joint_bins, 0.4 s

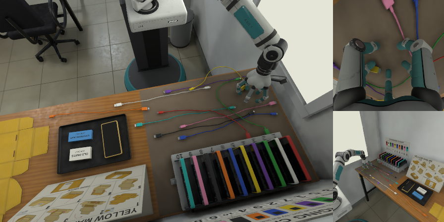R joints -38 55 60 -12 56 127, 667 417 846, 22 -4 -97, 10 -99 6, 74, tips 0 -45 147, 43 -14 146, 26 36 147, -26 37 147, -42 -14 147. Torso joints 595. Base. Camera 981 -56 1599, -38 6 -92, 20 98 -2

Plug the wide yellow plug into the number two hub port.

129 120 139 128 124 128 119 128 128 128 128 128 128 128 128 128 128 128 128 128 128 128 128 128 128 128
